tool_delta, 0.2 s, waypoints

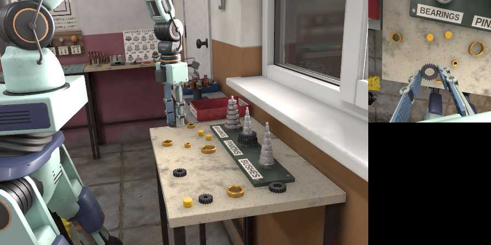R -50 333 1094, 0 100 0, 57 0 -82, 44. Base. Camera 1206, -2 30 95, 100 6 0

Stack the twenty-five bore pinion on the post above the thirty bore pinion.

R521543476500500501488 B500500500
